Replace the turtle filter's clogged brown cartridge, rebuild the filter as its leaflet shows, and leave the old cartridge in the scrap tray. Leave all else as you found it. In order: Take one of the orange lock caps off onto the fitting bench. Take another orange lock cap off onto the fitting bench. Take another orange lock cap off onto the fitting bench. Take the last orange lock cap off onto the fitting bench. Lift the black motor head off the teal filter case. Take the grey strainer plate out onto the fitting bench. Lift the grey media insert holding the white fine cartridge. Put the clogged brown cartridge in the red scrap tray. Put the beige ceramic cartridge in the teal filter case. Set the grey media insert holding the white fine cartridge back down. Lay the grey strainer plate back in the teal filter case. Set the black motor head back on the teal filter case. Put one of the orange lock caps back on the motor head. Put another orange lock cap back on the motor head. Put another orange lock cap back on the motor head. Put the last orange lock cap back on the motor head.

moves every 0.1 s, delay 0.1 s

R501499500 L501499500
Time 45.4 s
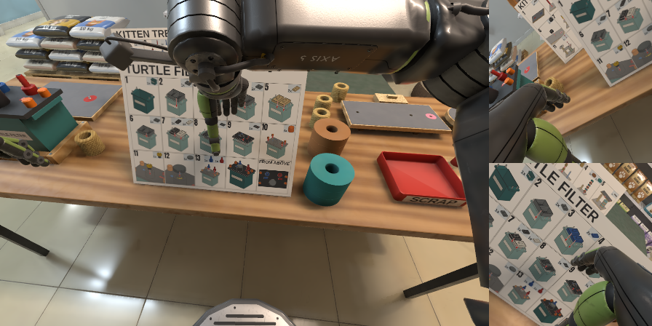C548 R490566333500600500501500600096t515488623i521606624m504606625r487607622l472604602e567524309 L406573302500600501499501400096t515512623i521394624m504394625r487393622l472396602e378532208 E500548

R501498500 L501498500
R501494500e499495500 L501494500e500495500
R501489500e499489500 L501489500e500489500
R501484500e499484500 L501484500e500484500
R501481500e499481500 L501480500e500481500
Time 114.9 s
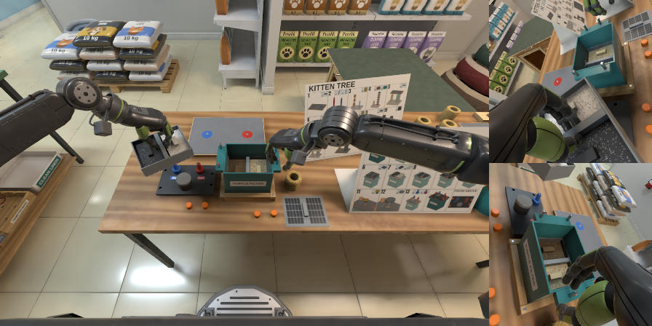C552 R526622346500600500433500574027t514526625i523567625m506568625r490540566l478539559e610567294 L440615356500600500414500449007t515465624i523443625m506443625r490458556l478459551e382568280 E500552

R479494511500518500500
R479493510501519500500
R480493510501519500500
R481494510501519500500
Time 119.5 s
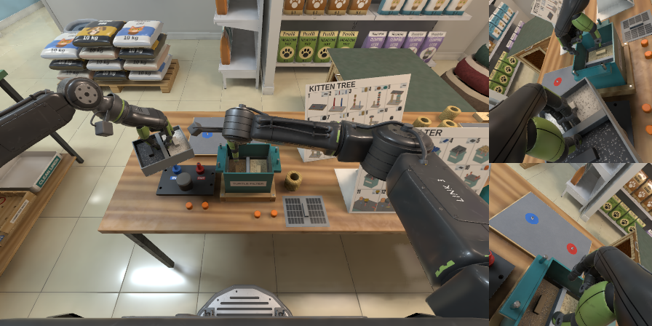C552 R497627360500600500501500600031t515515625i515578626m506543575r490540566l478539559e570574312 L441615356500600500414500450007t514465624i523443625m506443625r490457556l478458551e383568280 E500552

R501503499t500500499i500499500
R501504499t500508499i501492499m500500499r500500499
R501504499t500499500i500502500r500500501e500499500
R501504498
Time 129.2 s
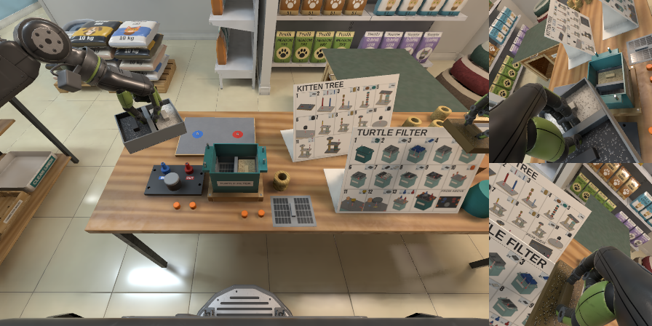C552 R647591347500600500501500600018t515524624i515570625m506545562r490542556l478542551e635555250 L440590356500600500414500450007t514465624i523443625m506443625r490457556l478458551e383558282 E500552

B500454500
B500450500
B500446499
B501442499
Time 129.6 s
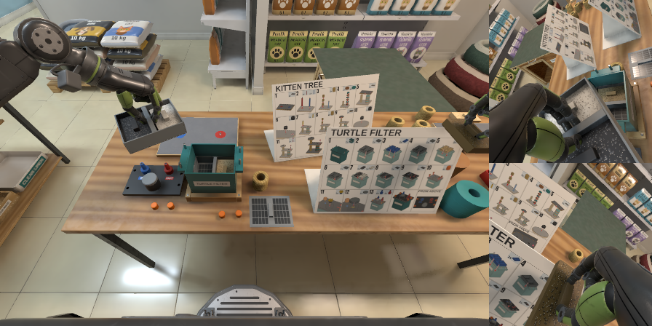C552 R647591347500600500501500600018t515524624i515570625m506545562r490542556l478542551e635555250 L440590356500600500414500450007t514465624i523443625m506443625r490457556l478458551e383558282 E500552

B501439500
B501438500
B500436500
B501435500
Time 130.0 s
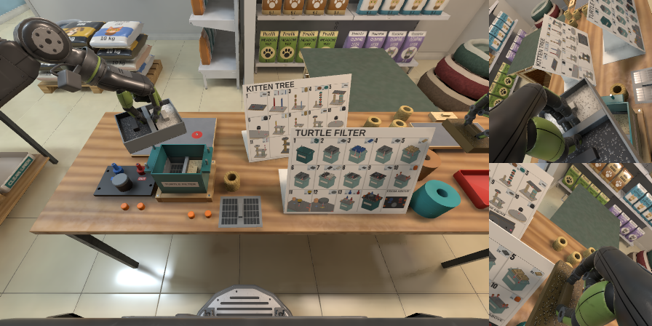C552 R647591347500600500501500600018t515524624i515570625m506545562r490542556l478542551e635555250 L440590356500600500414500450007t514465624i523443625m506443625r490457556l478458551e382558282 E500552

L499498498 B501435500
B501436500
B500437500
B500438500
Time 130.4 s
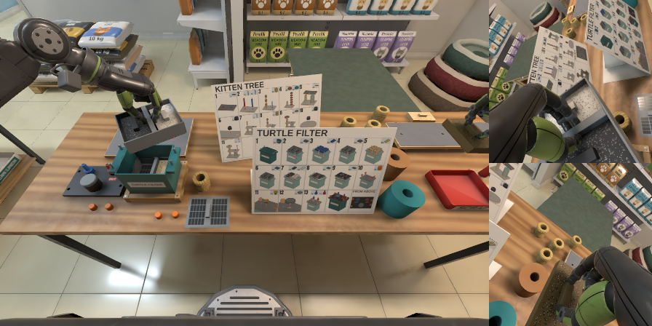C552 R646591347500600500501500600018t515524624i515570625m506545562r490542556l478542551e631555250 L440590356500600500414500450007t514465624i523443625m506443625r490457556l478458551e379558282 E500552

B501441499
B501444500
B501447500
B500451500
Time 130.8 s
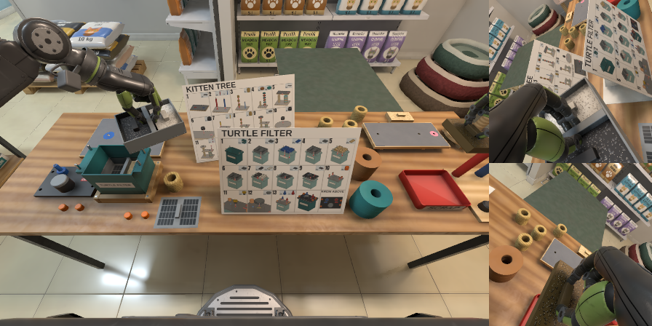C552 R646591347500600500501500600018t515524624i515570625m506545562r490542556l478542551e631555250 L440590356500600500414500450007t514465624i523443625m506443625r490457556l478458551e379558282 E500552

B500456500
B501461500
B501466500
B500472500
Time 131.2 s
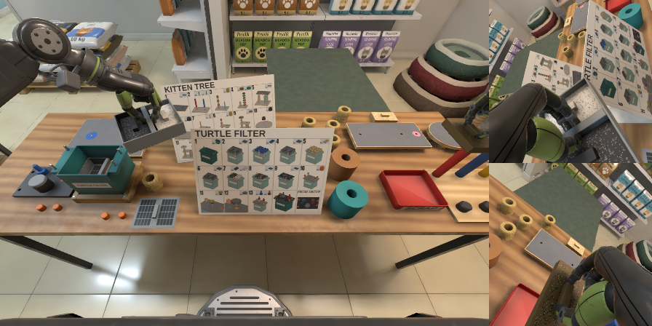C552 R646591347500600500501500600018t515524624i515570625m506545562r490542556l478542551e634555250 L439590356500600500414500450007t514465624i523443625m506443625r490457556l478458551e381558282 E500552

Rt503520495 B500478500
B500484500
B500490500
hold
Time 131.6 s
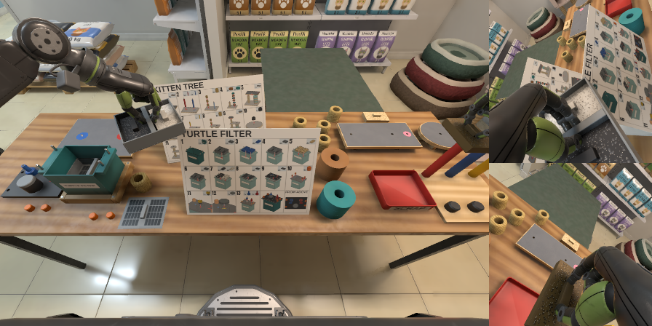C552 R646591347500600500501500600018t516525624i515570625m506545562r490542556l478542551e634555250 L439590356500600500414500450007t514465624i523443625m506443625r490457556l478458551e381558282 E500552

hold
R498499499
R499504499t501516496i502485496 Lt501481493i499509497m500510495
R500511498t500513497i502487497
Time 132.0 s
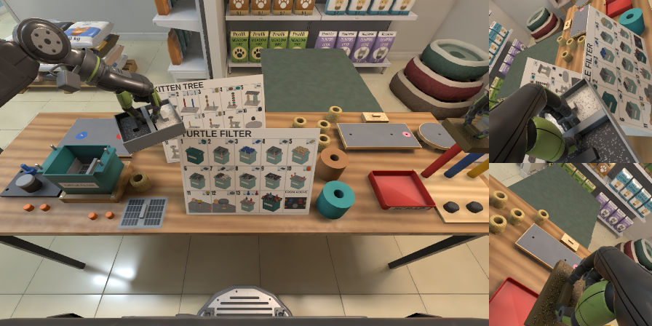C552 R646591347500600500501500600018t516525624i515570625m506545562r490542556l478542551e635555250 L440590356500600500414500449007t514465624i523443625m506443625r490457556l478458551e382558282 E500552

R501518498t500511498i501489498
R499524498t500510498i501490498
R498530498t500509498i501491498
R497534498
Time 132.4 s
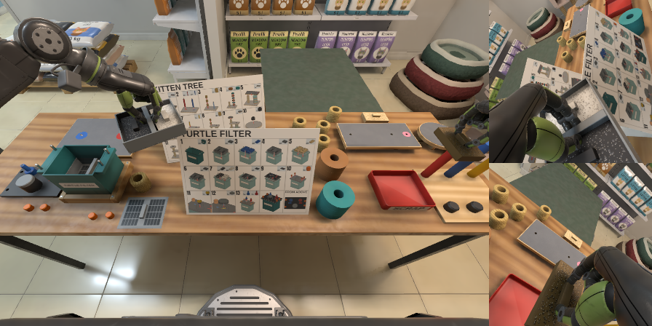C552 R646603347500600500501500600019t516524624i515570625m506545562r490542556l478542551e635556249 L440590356500600500414500450007t514465624i523443625m507443625r490457556l478458551e382558282 E500552

R497538499t500508498i501492498
R497540499
R498541498
R498541498
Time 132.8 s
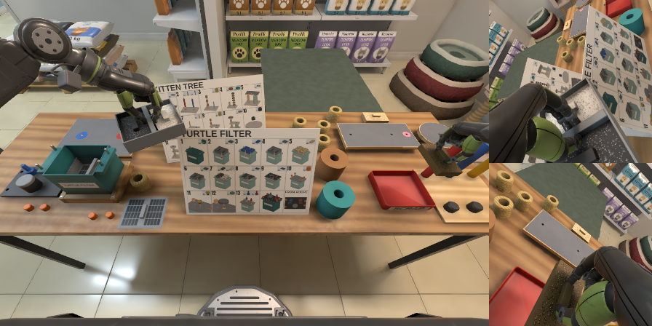C552 R646618347500600500500500600019t515524624i515570625m506545562r490542556l478542551e635558249 L440590356500600500414500450007t514465624i523443625m507443625r490457556l478458551e382558282 E500552

R499541498i501493499m500500501
R498540498
R498537498
R498534499
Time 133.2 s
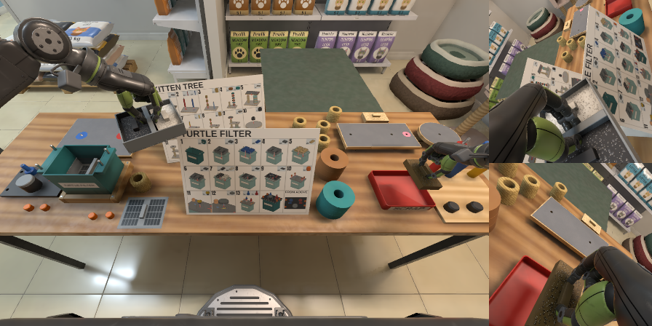C552 R645636347500600500500500600019t515524624i515571625m506545563r490542556l478542551e634562252 L440590356500600500414500450007t514465624i523443625m507443625r490457556l478458551e382558282 E500552

R499528499
R498522499t500507499
R498516499
R499511498e498503506
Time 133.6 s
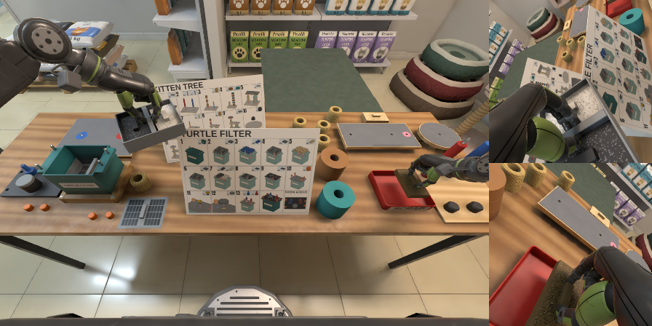C552 R645648347500600500500500600019t515524624i515571625m506545563r490542556l478542551e632568256 L440590356500600500414500450007t514465624i523443625m507443625r490457556l478458551e382558282 E500552

R499504499500501500500
hold
hold
hold
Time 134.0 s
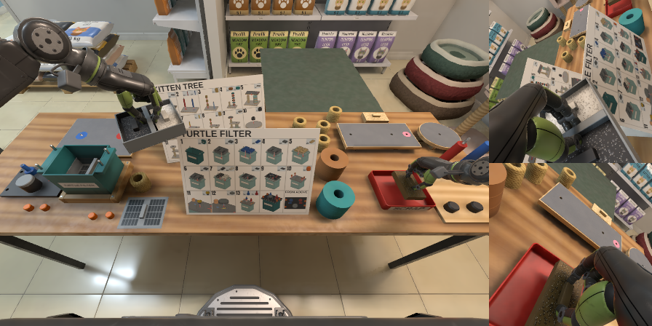C552 R645651347500600500501500600019t515524624i515571625m506545563r490542556l478542551e632568257 L440590356500600500414500450007t514465624i523443625m507443625r490457556l478458551e382558282 E500552

hold
hold
R500498499
hold
R500498499
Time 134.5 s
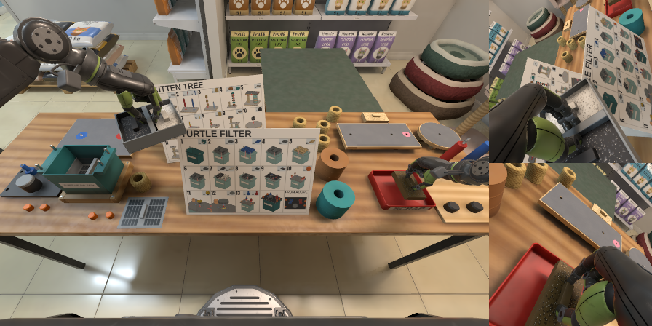C552 R645651347500600500501500600019t515524624i515571625m506545563r490542556l478542551e632568257 L440590356500600500414500450007t514465624i523443625m507443625r490457556l478458551e382558282 E500552

hold
hold
hold
R499504500
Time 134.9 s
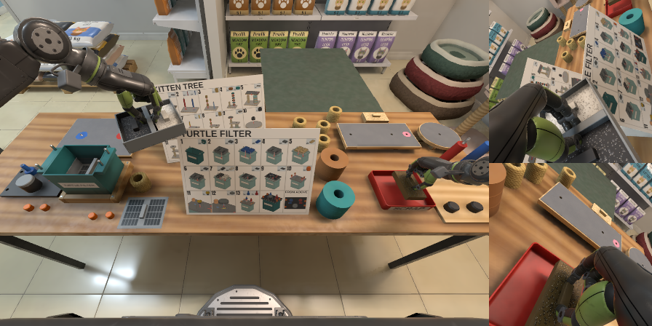C552 R645651347500600500501500600019t515524624i515571625m506545563r490542556l478542551e632568257 L440590356500600500414500450007t514465624i523443625m507443625r490457556l478458551e382558282 E500552

R500510501
R500515502
R500517503
R500516502
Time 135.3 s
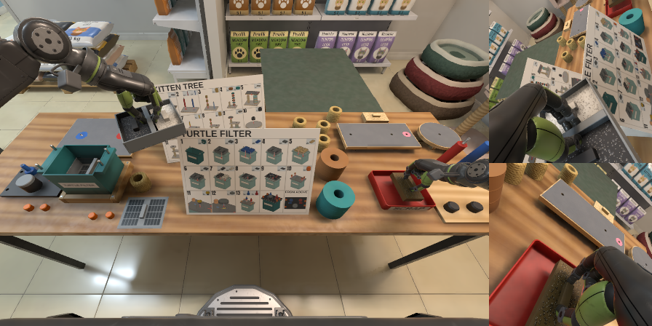C552 R645656348500600500501500600019t515524624i515571625m506545563r490542556l478542551e630573260 L440590356500600500414500450007t514465624i523443625m507443625r490457556l478458551e382558282 E500552

R500513502501500499500
R499509501
R499506499
hold
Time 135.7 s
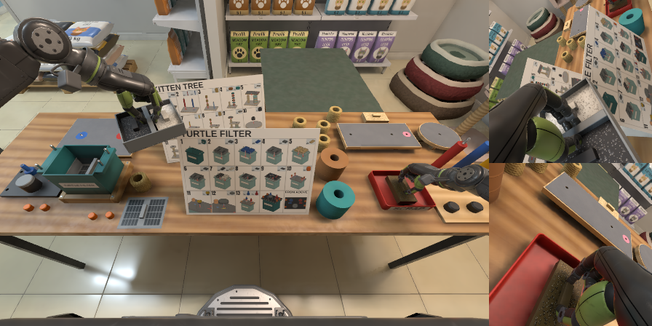C552 R646662349500600500501500600019t515524624i515571625m506545563r490542556l478542551e629576262 L440590356500600500414500450007t514465624i523443625m507443625r490457556l478458551e382558282 E500552

R499501499
hold
hold
R499499498t501505499i501494499
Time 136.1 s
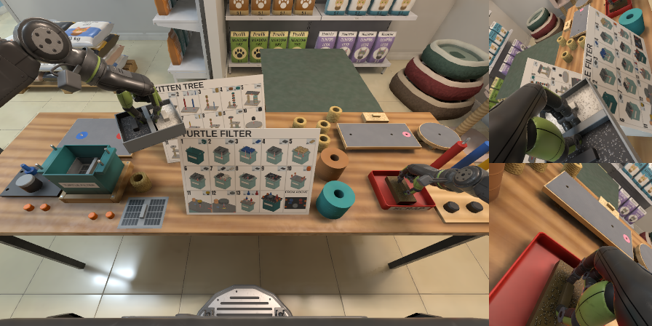C552 R646662349501600501501499600019t515524624i515570625m506545563r490542556l478542551e628577262 L440590356500600500414500450007t514465624i523443625m507443625r490457556l478458551e382558282 E500552

R499497498t500502500i500498500
R500497499t500499500i500501500
Rt500497500i500503500
Rt500495500i500505500
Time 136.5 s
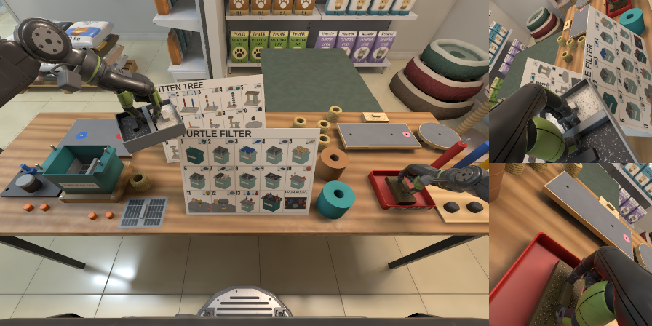C552 R646662348501600500501500600020t515523624i515571625m506545563r490542556l478542551e628576262 L440590356500600500414500450007t514465624i523443625m507443625r490457556l478458551e382558282 E500552

Rt500493500i500506500m500499505r500500503l500499504
R499498499t500495500i500504500m500500506r500499504l500499503
Rm500500506r500498507l501498506 Lt502480492
Rm500500506r500499504l500499503
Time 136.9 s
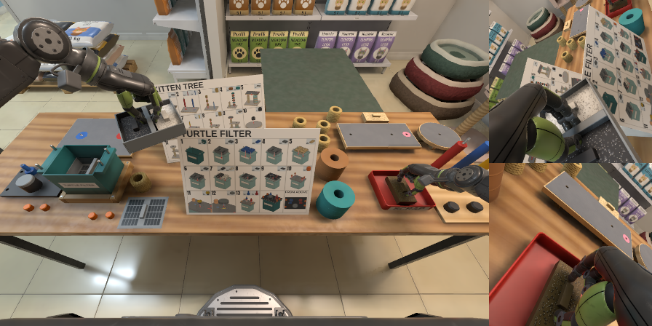C552 R646662349500600500501500600030t515516624i515577625m506545568r490542559l478541554e629576262 L440590356500600500414500450007t514465624i523443625m507443625r490457556l478458551e382558282 E500552

Rm500499505r500501503l500500503
R499497499r500500502l500500502
R499492499r500500502
R499484499m500500501
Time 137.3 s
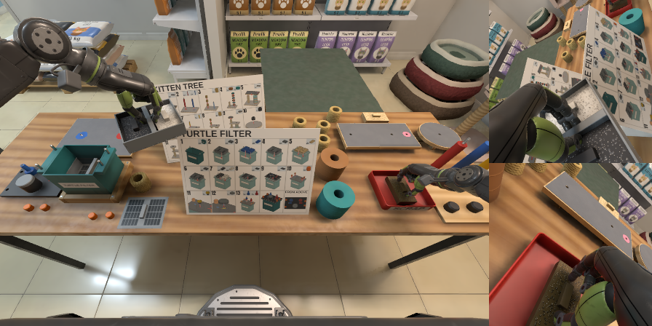C552 R646661349500600500501500600030t515516624i515578625m506544574r490541564l478540558e629575262 L440590356500600500414500450007t515465624i523443625m507443625r490457556l478458551e382558282 E500552

R496470499r500500502l501500501
R491460500500499500500
R483465502500493500500r500499501
R473477504500486500500
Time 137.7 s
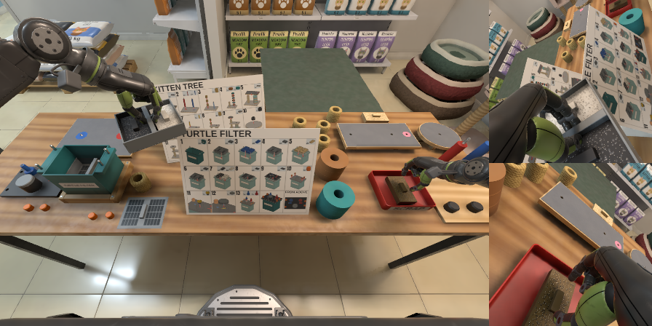C552 R644651349501600501501499600030t515516624i515578625m506544574r490541566l479540559e631569258 L440590356500600500414500450007t515465624i523443625m507443625r490457556l478458551e382558282 E500552

R465485506501482499500
R461488507501481499500
R460490507501481500500e497500508
R460489506501482500500e497500510
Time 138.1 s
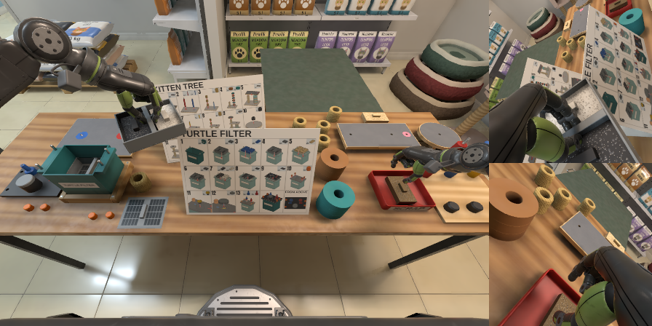C552 R631644352502600501477499597030t515516624i515578625m506544574r490540566l479540559e632568258 L440590356500600500414500450007t515465624i523443625m507443625r490457556l478458551e382558282 E500552

R459489506501482499500e496502512
R459490506501481499500e495504513
R460489507501481499500
R460490507501482500500
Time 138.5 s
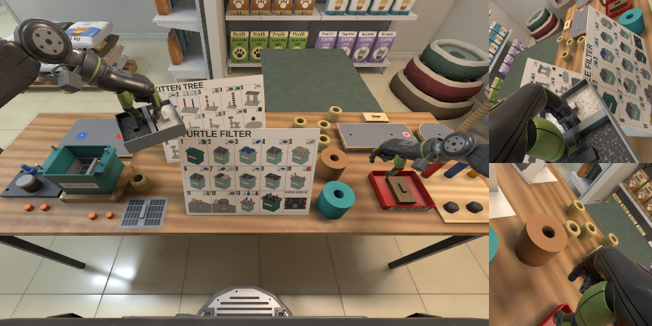C552 R611639355503600503448498586030t515516624i515578625m506544574r490540566l479540559e630569264 L440590356500600500414500450007t515465624i523443625m507443625r490457556l478458551e382558282 E500552

R460489507501482500500
R460489506501482499500
R460489506501481499500
R460489506501481499500
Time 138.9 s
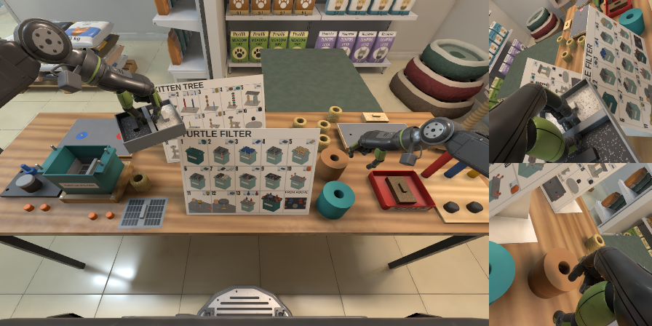C552 R596636358503600505430498571030t515516624i515578625m506544574r490540566l479540559e627570269 L440590356500600500414500450007t515465624i523443625m507443625r490457556l478458551e382558282 E500552

R461490507501482499500
R461490507501482499500e484502526
R460489507501482500500e483500526
R460489506502482500500
